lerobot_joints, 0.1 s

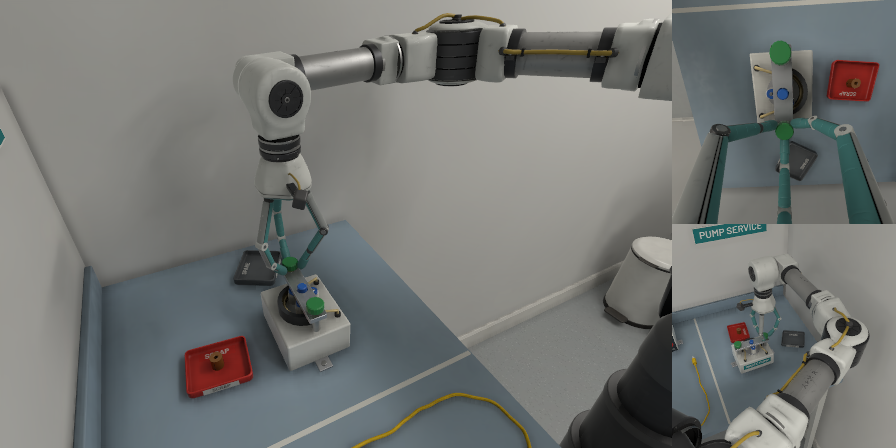R joints 86 16 -89 70 -94 89 -143, 582 31 119, 0 0 -100, 95 30 0, 23, tips 0 -17 199, 17 8 200, -14 10 199. Torso joints 443. Base. Camera 296 476 550, 34 -76 -56, -91 -41 0
{"j1.pos": 85.8, "j2.pos": 15.7, "j3.pos": -88.8, "j4.pos": 70.3, "j5.pos": -94.4, "j6.pos": 88.7, "j7.pos": -143.0, "grip.pos": 13, "thumb_x.pos": 0.0, "thumb_y.pos": -17.3, "thumb_z.pos": 199.5, "index_x.pos": 17.1, "index_y.pos": 8.3, "index_z.pos": 199.9, "middle_x.pos": -14.4, "middle_y.pos": 9.5, "middle_z.pos": 199.3, "t1.pos": 442.8, "forward.pos": 0.0, "left.pos": 0.0, "turn_left.pos": 0.0}

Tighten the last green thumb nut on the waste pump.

{"j1.pos": 85.5, "j2.pos": 16.0, "j3.pos": -88.1, "j4.pos": 70.8, "j5.pos": -95.1, "j6.pos": 88.7, "j7.pos": -111.2, "grip.pos": 4, "thumb_x.pos": 0.0, "thumb_y.pos": -2.8, "thumb_z.pos": 194.5, "index_x.pos": -3.1, "index_y.pos": -1.2, "index_z.pos": 192.4, "middle_x.pos": 0.6, "middle_y.pos": -1.0, "middle_z.pos": 193.2, "t1.pos": 442.8, "forward.pos": -0.1, "left.pos": -0.1, "turn_left.pos": 0.0}
